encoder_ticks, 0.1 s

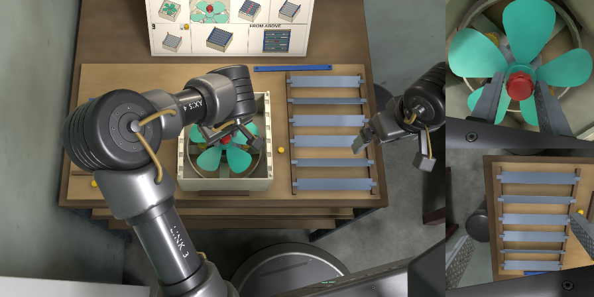R joints 151 16 -121 132 -43 36 -155, 355 -126 256, 0 0 -100, 0 100 0, 110. L joints 123 16 -130 112 -51 19 -162, 490 160 110, 0 0 -100, -29 96 0, 36. Torso joints 726. Base. Camera 168 260 1045, 30 -9 -95, -25 -97 1
3762,2235,670,3550,1562,2462,283,110,3452,2232,567,3324,1463,2267,207,36,726,0,0,2048

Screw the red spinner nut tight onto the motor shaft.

3762,2235,669,3549,1561,2462,283,110,3437,2244,593,3322,1434,2261,439,36,726,0,0,2048
